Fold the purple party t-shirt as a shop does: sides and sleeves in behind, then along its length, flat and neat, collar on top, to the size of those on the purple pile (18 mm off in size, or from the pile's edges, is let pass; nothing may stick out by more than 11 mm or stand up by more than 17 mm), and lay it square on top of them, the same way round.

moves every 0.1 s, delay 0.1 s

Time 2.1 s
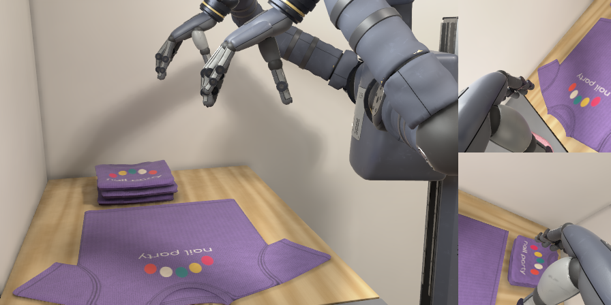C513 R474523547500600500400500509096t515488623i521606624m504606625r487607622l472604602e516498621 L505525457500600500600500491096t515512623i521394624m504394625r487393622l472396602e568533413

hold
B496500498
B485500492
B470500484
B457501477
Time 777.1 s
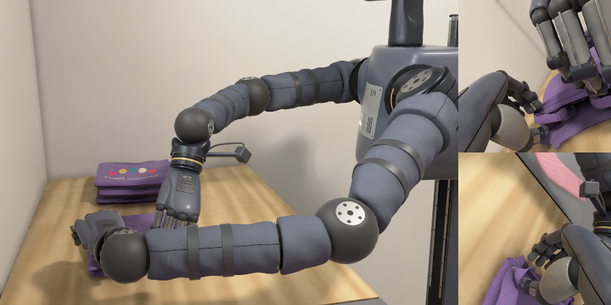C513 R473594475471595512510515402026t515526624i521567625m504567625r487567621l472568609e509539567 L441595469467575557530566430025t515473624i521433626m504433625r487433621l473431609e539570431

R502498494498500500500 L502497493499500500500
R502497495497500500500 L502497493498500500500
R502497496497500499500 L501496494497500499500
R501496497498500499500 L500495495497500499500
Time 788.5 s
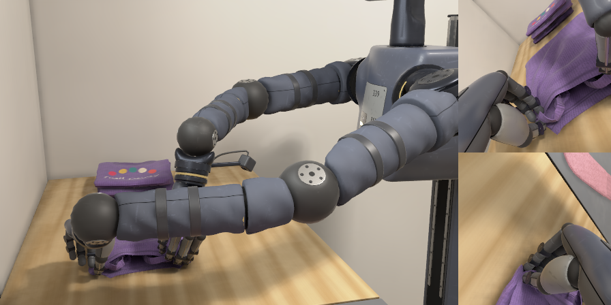C513 R475600477471592526513531406000t515535626i521550625m504549627r487547622l473549610e508540561 L438600470482592533526537411004t514465624i521444626m504447626r487446622l472443609e526559443

Rt504538482 L499506502502500500500t501495500i500507499r500505500l500505500
R498506502 Lt501496499m500503499r500504500l501505500
L499507501t502483494i499510496m500506497
Lt503473488i498517493m501508496
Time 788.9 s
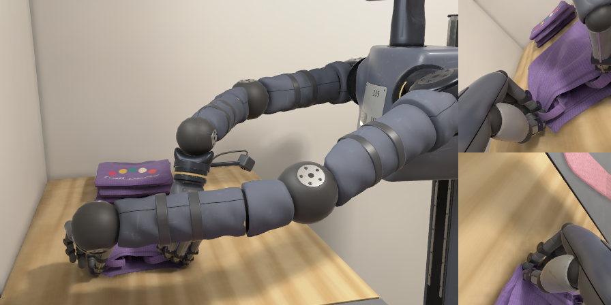C513 R475600477471592526513531406000t516538625i523551626m502546625r487547622l473549610e508540561 L438600470481591537526541413000t515462625i522448626m504451626r487452622l472449609e526560444

Lt505468484i497520491m501509495
hold
Lt506470485i501522490
hold
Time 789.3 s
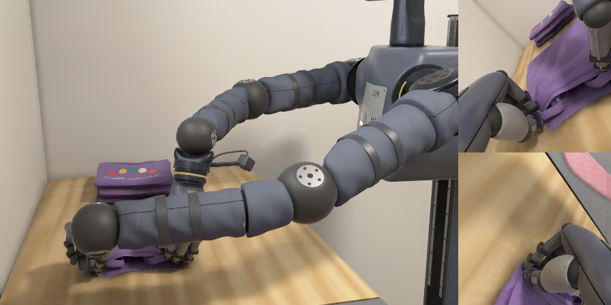C513 R475600477471592526513531406000t516538625i523551626m503546625r487547622l473549610e508540561 L438601470481591537526541413000t514458623i520446627m504455624r487453622l473451609e526560444

hold
L500504501
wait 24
R499505503 L500502501
R499504503 L500501501
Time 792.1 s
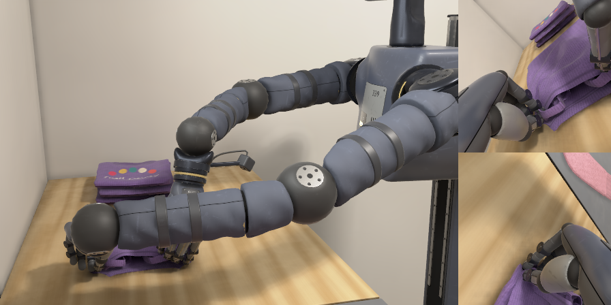C513 R475600477471592526513531406000t516538625i523551626m503546625r487547622l473549610e508540561 L438601470481591537526542413000t515456623i522446627m504455624r487453622l473451609e526560444

R500501503 L500498501
R500498504 L501495501499500499500
R500495503499500500500 L501492501
R500491502t503533484i496484492 L501490501499500499500
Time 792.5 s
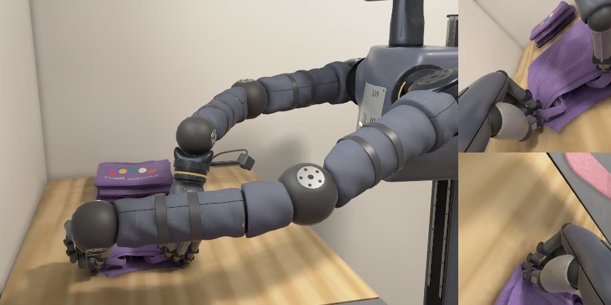C513 R475600478471592527513532406000t516539625i523551626m503546625r487547622l473549610e507540562 L438600470481591537526541412000t515456623i523446627m504455624r487453622l473451609e526560443

R500490502499500499500t502525490i497488495m502495497 L500489501
R500490502499500499500t501519493i497491496m502497498 L500489502499500500500
R500491502 L500490502498500500500
R500491503499500500500i497490496 L500491502
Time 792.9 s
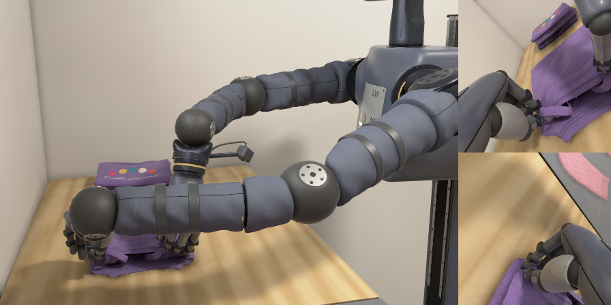C513 R475597478472593526513530406000t516539625i524552626m503546625r487547622l473549610e506538564 L438596471482592536526540412000t515455623i523446627m504455624r487453622l473451609e527559442

R500490503498500500500 L500490502498500499500
R500490503 L500490503498500499500
R499491502499500499500t501519493 L500491503498500500500
R500493502 L500493502
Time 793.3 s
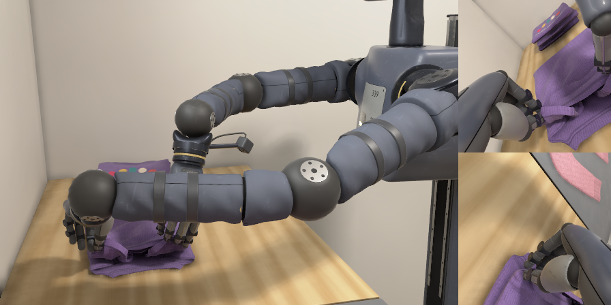C513 R475592479472593523513528405000t516539625i522553626m504547625r487547622l473549610e505536566 L438591472483593533527536411000t515455623i523446627m504455624r487453622l473451609e527557441

R500495501499500500500 L499495501499500500500
R500496501 L499497501
L500498501
hold
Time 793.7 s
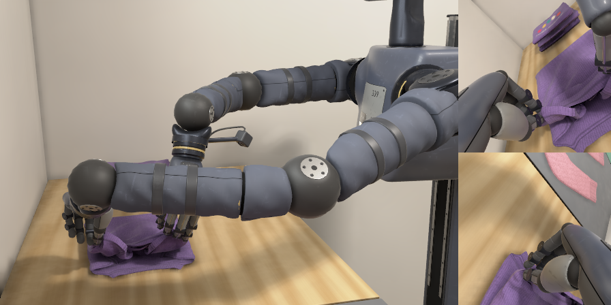C513 R475589480472593522514527405000t516539625i522553626m504547625r487547622l473549610e504535567 L437589472483593531527535410000t515455623i523446627m504455624r487453622l473451609e526556440

hold
hold
hold
R500501499 L500501499501500500500
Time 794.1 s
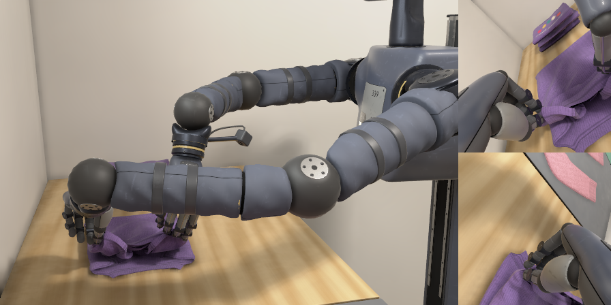C513 R475589480472593522514527405000t516539625i522553626m504547625r487547622l473549610e504535567 L438589472483593531527535410000t515455623i523446627m504455624r487453622l473451609e526556440

R500502498 L501503498502500500500
R501503497 L501504497503500501500
R501504496501500500500 L501505496504500501500
R501505496 L501506496505500501500
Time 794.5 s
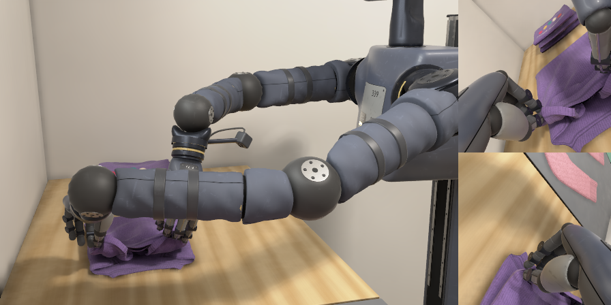C513 R475590479473593523514527405000t516539625i522553626m504547625r487547622l473549610e505536567 L438590471482592534526538411000t515455623i523446627m504455624r487453622l473451609e527557440

R501506496501500501500 L501508496506499501500
R501507497501499501500 L500508497506499502500
R501508498 L500509498506500502500
R501509499501500500500 L501509499506500501500
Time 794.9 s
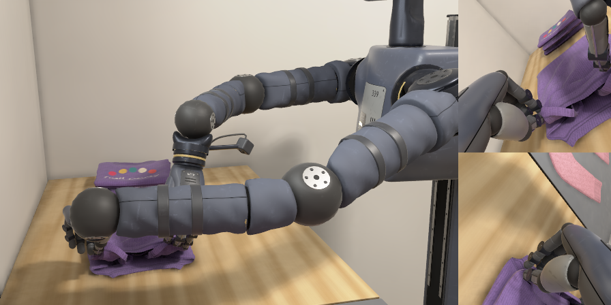C513 R475593477472593524514529405000t516539625i522553626m504547625r487547622l473549610e506537564 L438593470480589542526546415000t515455623i523446627m504455624r487453622l473451609e527560441

R501509499 L501510500505500501500
R501508499502500500500 L500509499505500501500
R500506500 L500507499505500501500
R499504503501500501500 L499504503504500501500
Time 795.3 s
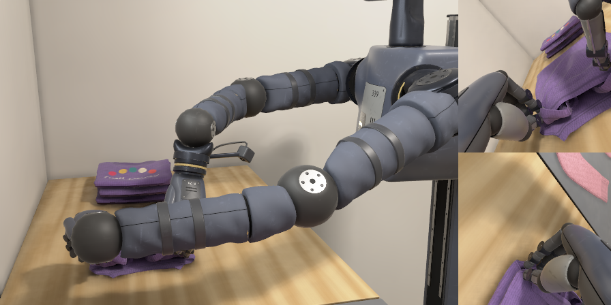C513 R475597477472592526514531406000t516539625i522553626m504547625r487547622l473549610e507539562 L438597470479584549525553419000t515455623i523446627m504455624r487453622l473451609e526561444

R499502506501500501500 L499502506
R498501508e497496506 L499500508
R498500509501500500500 L499500509501500500500
R498499509 L498500509
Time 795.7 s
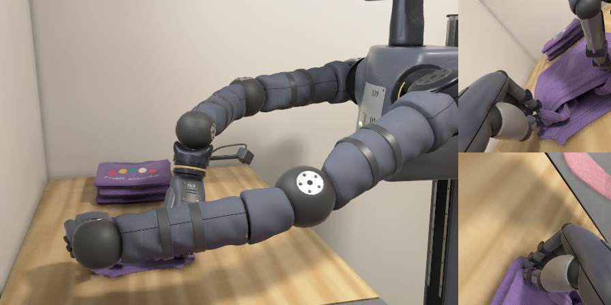C513 R475598480471592527514532406000t516539625i522553626m504547625r487547622l473549610e506539563 L438598472478583551525556421000t515455623i523446627m504455624r487453622l473451609e526562445

R499500509501500500500 L498499509
R499500508501500500500 L498499508
R499499506501500500500 L499500505
R499499504501500500500 L499499504
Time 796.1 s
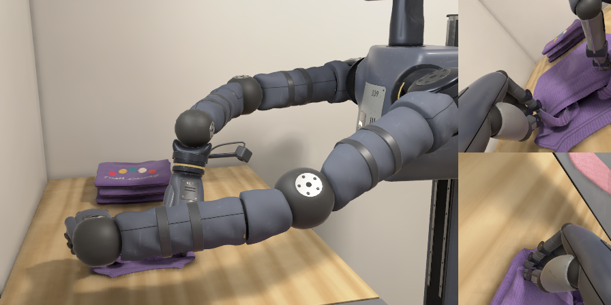C513 R474598483471591528514533407000t516539625i522553626m504547625r487547622l473549610e505538566 L437598476478582552525556421000t515455623i523446627m504455624r487453622l473451609e526563446

L500499503
R500500502
hold
hold
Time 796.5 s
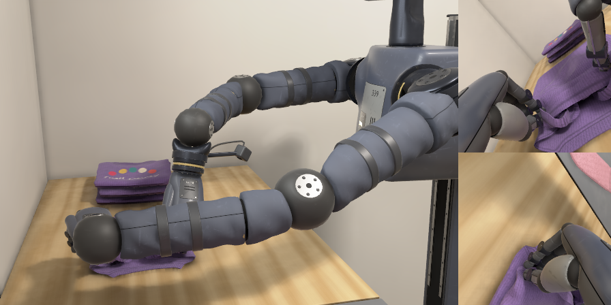C513 R474597484471591529514534407000t516539625i522553626m504547625r487547622l473549610e505538567 L437597477478582552525556421000t515455623i523446627m504455624r487453622l473451609e526563446

hold
hold
hold
hold
L500500500
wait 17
R500500500499500500500 L500500501498500500500
R500500500498500499500 L500500501495500499500
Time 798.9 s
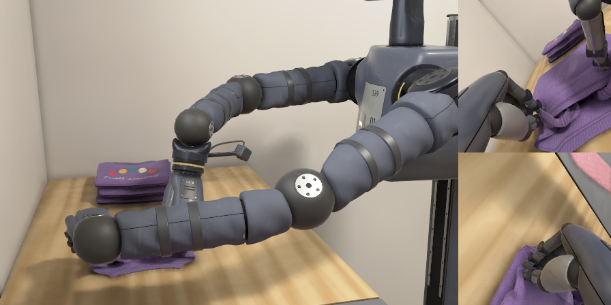C513 R474597484471591529514534407000t516539625i522553626m504547625r487547622l473549610e505538567 L437597477478583552525556421000t515455623i523446627m504455624r487453622l473451609e526563446

R500500501496501498500 L500500501492500498500
R500500502494501498500 L500499502490500498500
R500500502493500498500 L500500502488500498500
R499501502492500498500 L499500502486500497500e499490495
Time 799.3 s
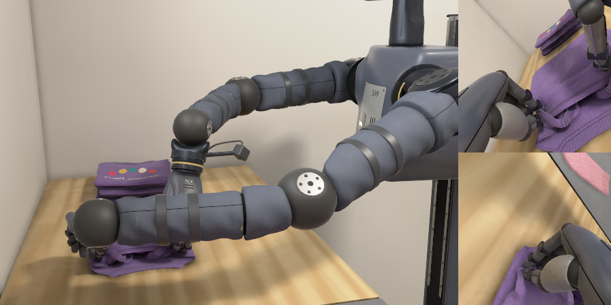C513 R474598484473594523514527405000t516539625i522553626m504547625r487547622l473549610e504539570 L437598477480589541526545415000t515455623i523446627m504455624r487453622l473451609e526563445

R500501501492500497500 L499499502486500497500
R499501502492501497500 L499500502486500497500
R500500501493500498500 L500500502487500497500
R500500502494500498500 L500500502489500498500
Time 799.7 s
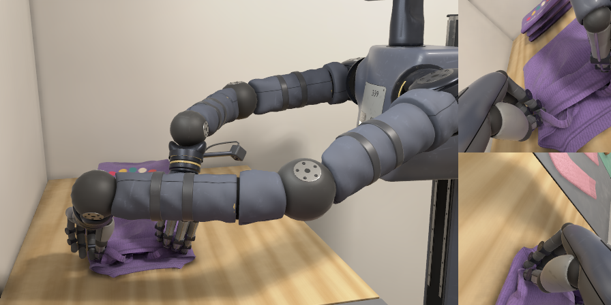C513 R474598485477597512514515402000t516539625i522553626m504547625r487547622l473549610e502542577 L436598477485596522528525407000t515455623i523446627m504455624r487453622l473451609e525559444

R500500501496500498500 L500500502493500499500
R499501501497500499500 L500501501495500499500
hold
hold
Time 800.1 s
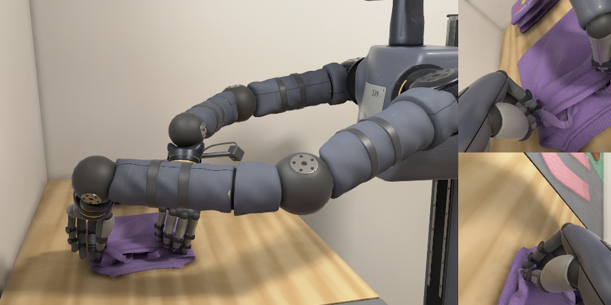C513 R474598485479598506515509402000t516539625i522553626m504547625r487547622l473549610e502545580 L436598477487598511528515405000t515455623i523446627m504455624r487453622l473451609e524556444

hold
R501500499499500500500t501516494i499492497m500499498r500503500l499502500 L500500500499500500500t503479489i497519492m500503498r500497500l499498501
R501500499498500499500t500501498i499504500m500511501r499511501l496511501 L500500499497500499500t501498498i498503498m500494500r499489501l498491502
R500500499496501499500t499484500i499515501m500526503r499522502l497523501 L500499499495500499500t501519501i500485499m499475502r499478502l498477501
R500499499495501499500t499478500i499518500m500525500r500521500l501525499 L500499498493500499500t502525503i502481499m500473502r500480500l500475500
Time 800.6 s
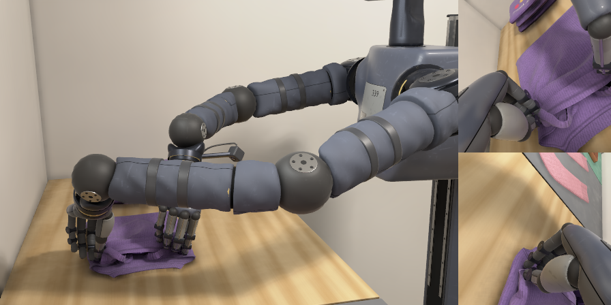C513 R474598484479598505515508401000t516540625i522555626m504550625r487551622l471552610e502546581 L436598477487599509528513405000t513455622i519444627m503453624r487449622l472448610e524556444

R500499498494500499500t500480500i500515499m500517499r501513499l503516499 L501500498493500498500t501527502i501482499m500483501r501487499l502483499
R500499498494500499500t500490499i500510498m500506498r501508499l502508499 L501500498493500498500t500514500m501490499r501492498l502493499
R501500498494500499500i500505499r500506499 L501499499493500499500t500505500r500494499l501497499
R501500498494500499500t500499500 L501499499493500499500i500499500r500496500
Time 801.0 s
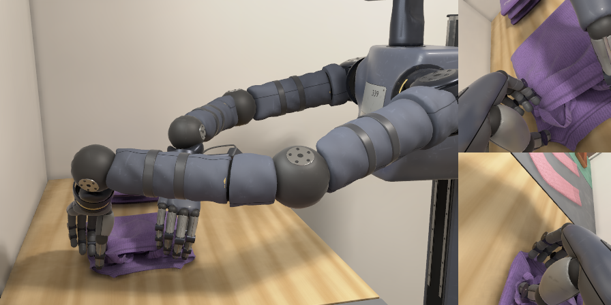C513 R474598483481598497514499401041t515519624i521573625m504575626r487572622l472577610e502548583 L437598475490599499528502404040t515482624i521425625m504428625r487428622l472424610e523554445

R501500498495500499500r500502500 L501499498495500499500
R501500498497500499500 L500499498497500499500
R501500497 L500500497
R500499496 L501500497
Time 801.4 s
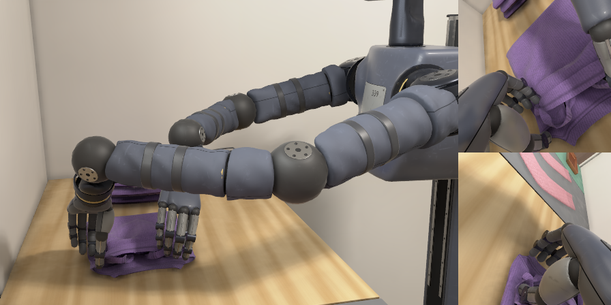C513 R474598482483598490514492401043t515518624i521576625m504576625r487576622l472578609e502551585 L437598474491599492528494404043t515483624i521424625m504424625r487424622l473422609e522552445

R500499496e500497497 L501500496
R501499497e499496497 L501499497
R501500497 L501499497
R501500498 L501499498
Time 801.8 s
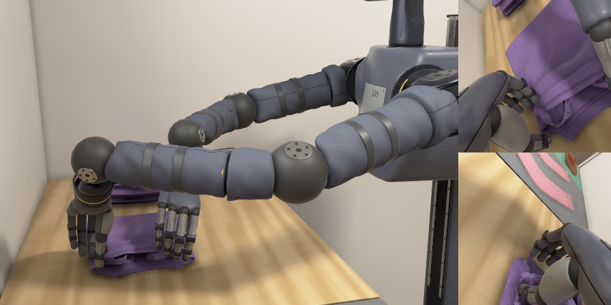C513 R474598480483598490514492401043t515518624i521576625m504576625r487576622l472578609e502550584 L437598473491599491528494404043t515483624i521424625m504424625r487424622l473422609e523552444

R501500498 L500500498
hold
hold
hold
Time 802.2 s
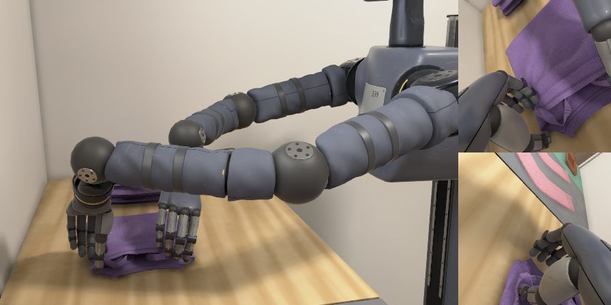C513 R475598480483598490514492401043t515518624i521576625m504576625r487576622l472578609e502550583 L437598472491599491528494404043t515483624i521424625m504424625r487424622l473422609e523552444

L501500500
hold
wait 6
R500500500501500500500 Lt500502500i500498500m500498500r500498500l500498500
R500500500502500501500 L500500499502500500500
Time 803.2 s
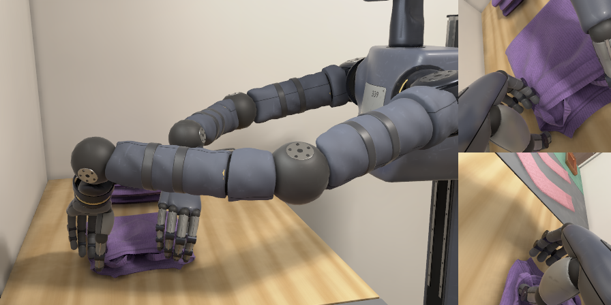C513 R475598480483598490514492401043t515518624i521576625m504576625r487576622l472578609e502550583 L438598472491599491528494404044t515483624i521424625m504424625r487424622l473422609e523552444

R501500499504499501500 L500500499504500501500t500501500
R501501499505499501500 L500501499505500501500
R500501499506500502500 L501501498506500502500
R500502499506500502500 L501502498507500502500
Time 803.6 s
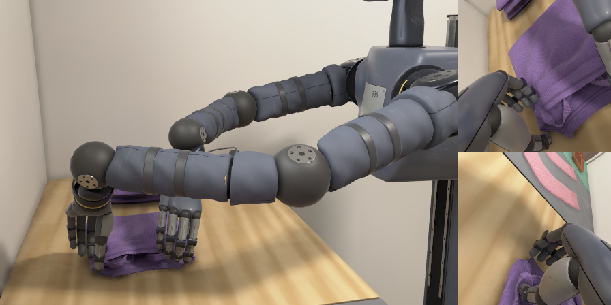C513 R475598480481598496515498401043t515518624i521576625m504576625r487576622l472578609e502548581 L437598472490599497528500404047t515484624i521422625m504422625r487422622l472420609e523553443

R501502499507500502500 L501502498507500502500e503503496
R501501499507500502500 L500502498507500502500
R500500499506500502500 L500502498507500501500
R500502500505500502500 L501502499506501501500
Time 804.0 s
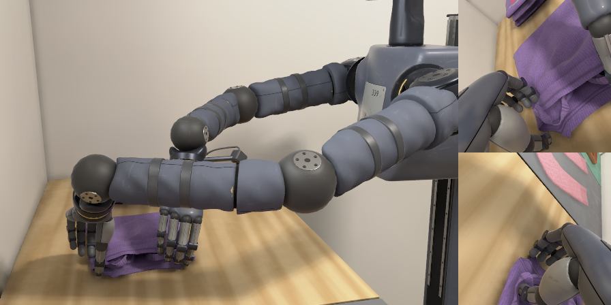C513 R475599480478597505515509401043t515518624i521576625m504576625r487576622l472578609e503545576 L438599471487599508528511405047t515484624i521422625m504422625r487422622l472420609e525555442

R500501500504500501500 L500500500504501501500
R501501500 L500500499502500500500
R501500499501500500500 L500500500
hold
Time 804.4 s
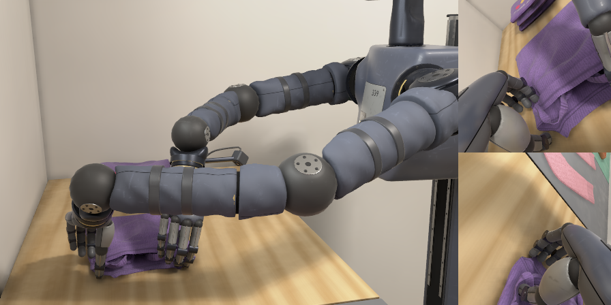C513 R475599480477597510514514402043t515518624i521576625m504576625r487576622l472578609e503544573 L438599471487598513527516405047t515484624i521422625m504422625r487422622l472420609e525556442

hold
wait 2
R500501501 L500501501
R500502501 L500502501
R499503501 L500504501
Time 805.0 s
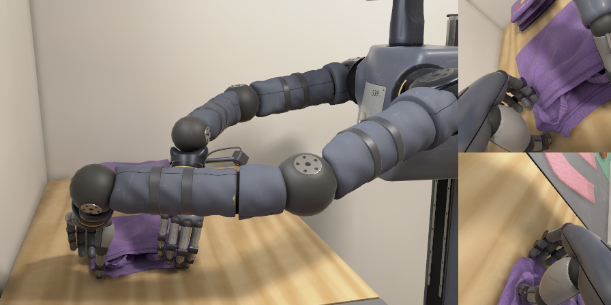C513 R475600480477597510514514402043t515518624i521576625m504576625r487576622l472578609e503544573 L438600471487598513527516405047t515484624i521422625m504422625r487422622l472420609e525556442

R499504501 L499505500
L499506500
R498505501
hold
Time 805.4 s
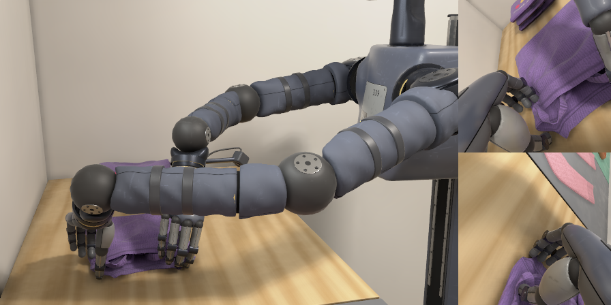C513 R475600480477597510515513402043t515518624i521575625m504576625r487576622l472578609e503544573 L438600471486598513528516405047t515484624i521422625m504422625r487422622l472420609e525556443

hold
R498506501501500500500i501501501 L499506500
L499506500501500500500
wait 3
Lt499500500
hold
Ri501502501
Rt500504500i500496500m500496500r500496500l501496500 Lt500496500i500504500m500504500r500504500l500503500
R498506502502500500500t500511500i500495500m500489500r500489500l501489500 L499506501t500488500i500512500m500511500r500512500l500511500
R498506504503500500500i500494500r500495500 L499506503502500500500m500511500l500511500
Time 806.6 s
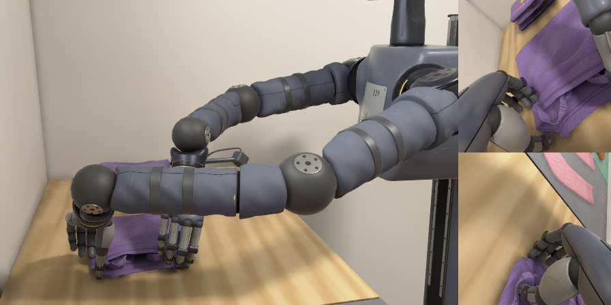C513 R475600479477597509515513402041t515518624i521575626m504575625r487575622l472577609e503544573 L438600471486598513528516405046t515485624i521423625m504423625r487423622l472421609e525556443

R497506505504500501500t500504500m500495500r500494500l500496500 L499506504t500490500i500506500m500505500r500506500l500504500
R497507506504500501500t500503500i500494500m500498500l500499500 L500506504502500500500t501496500i500503500m500503500l500502500
R498506506i500494500 L500506504502500500500t501501500m500500501r500503500l500504500
R497506506504500500500t500501500i500498500r500497500l500497500 L499506504502500500500t502490497i500507498m500504499r500506500l500507500
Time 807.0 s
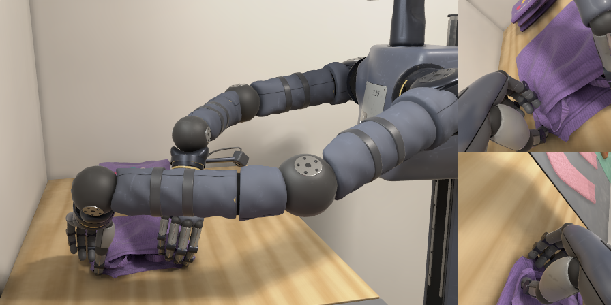C513 R475600480476596511515515402026t515527624i521570626m504565625r487566622l473568609e503544573 L437600472486598514528518406026t514474624i521433626m504433625r487433622l472430609e525557443

R497506505504500500500t501511497i500494498m500496499r500495500l500495500 L499506505502501500500t503480494i499512497m500506498r500506500l500506500
R497506505t502520494i500489497m500494498l500495500 L499506505502501500500
Rt501516495i500492498 Lt501491498i500506499r500502500l500502500
R499504502502500500500t500505499i500497500m500498500r500498500l500498500 L500504500t501499500i500503499m500501500r500502500l500502500
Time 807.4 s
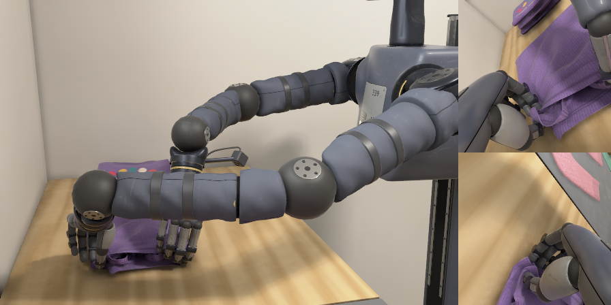C513 R474600482476596514515518403009t516538622i520562624m504561624r487561622l473563609e503543573 L437601474485597517527521406007t515461621i520440624m504438624r487440622l472437609e525558443

R500503501t500499501i500500501r500498500l500498500 Lt501502502i500502500m500500501r500503500l500503500
Rt500497502i500501501r500498500 Lt501503502i500501500
Rt500497501r500498500l500498500 Lt500504502
Rt500497501r500498500l500498500 Li500501500r500502500l501502500
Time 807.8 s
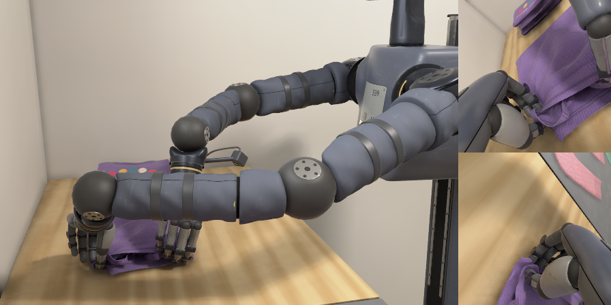C513 R474600482475596515515519403007t515539623i520561624m504560624r487559622l472561609e503543573 L437601475485597518527521406009t515463623i521441624m504439624r487443622l472441609e525558444

Rt500497501m500499501r500498500 Lt500504501
Rt500497501i501502501
Rt500497501l500499500 Lt500504501i500500501
Rr500499500 Lm500500501
Rl500499500 Lt500504501
Lm500501500r500501500l500501500
Lm500501500
Ri500502501
R500505502503500500500t501508498i500497500m500497499 L500506500502500500500t501494499i500505498m500503499
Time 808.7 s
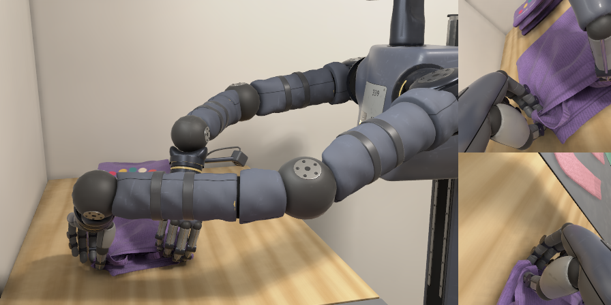C513 R474600482475596515515519403010t515535624i521561624m504559625r487556622l472558609e503543573 L437601475485597518527521406010t515466623i521441625m504439625r487445622l473443609e525558444

R499505502506500501500t502519493i500492497m501494497 L500506500506500501500t502483495i500510497m500506498
R499505503508500502500t503528487i500486495m501492496r500499500l500499500 L499506501509500501500t503473489i499515494m500508497
R499505503508500502500t503525487m501492496 L499506501509500501500t503475488i499516493m500507497r500501500l500501500
R498505503507500501500m500492497 L500506502508500501500i499517493m501508497r500502500l500502500
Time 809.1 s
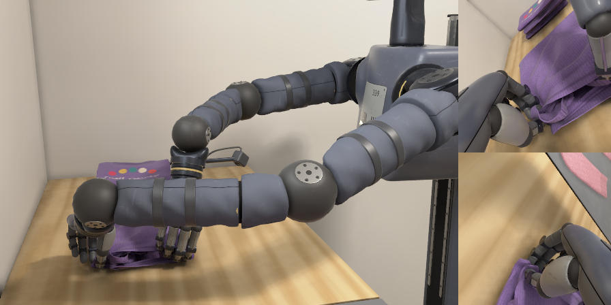C513 R474600483474594521514526404002t516541622i521558624m504557624r487556622l472558609e504542570 L437601475484595525527529408002t516460622i521443625m504443624r487445622l473443609e526560444

R498505503505500500500t503524488i499487495 L499506502506500501500t503477489
R498505503504500500500r500499500l500499500 L499506502503500501500t503477489i500518493r500502500l500502500
Rt503524488i499486495 Lt503476489i500519493m500508497
Rt503525488m501492497r500499500l500499500
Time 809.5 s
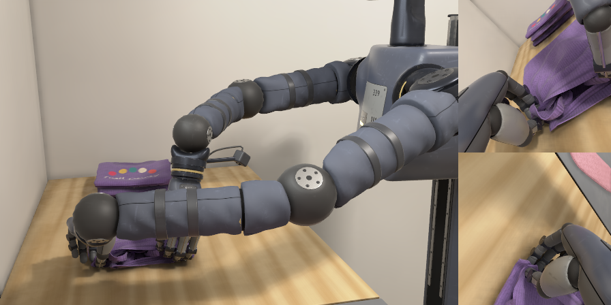C513 R474600483473592528514532406000t516542622i521558624m504556624r487555622l472557609e505540566 L437601476481592534526538411001t515459622i520442625m505443625r487447622l473446609e526561445

L499507501i499520492m500509496r500501500l500501500
Rr500499500l500499500 L499507501t503475488m501510496r500502500l500502500
Ri499485495r500498500
Li497520492
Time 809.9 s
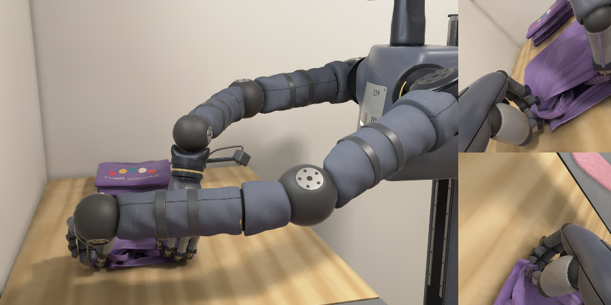C513 R474600483472592528514533407000t516542622i521558624m504555625r487554622l472555609e505540566 L437601476481592534526538411001t516459622i523443626m504443625r487449622l472448610e526561445

Rt503526487l500499500
R498505503m500491496
Lt502474487r500501500l500501500
Ri500485494
R498505502
hold
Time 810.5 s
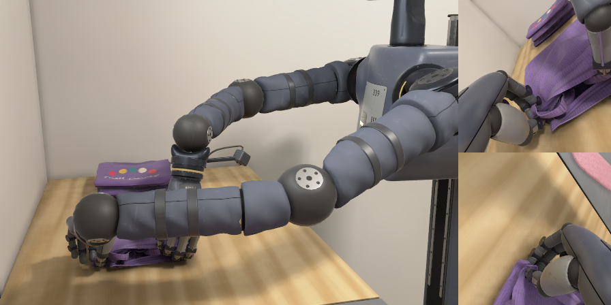C513 R474600483472592528514533407000t516542622i521558624m504554624r487552622l472554609e505540566 L437601476481592534526538411001t517459622i524443626m505443625r487451622l472449610e526561445

hold
R499504502 L500506501
R499503502500500500500 L500504501
R499500502 L501501500t502473487m500510495
R499498502500501500500t503526487 L501498500499500499500
R499495501t503526487i498484494r500499500l500499500 L501495500i496520492
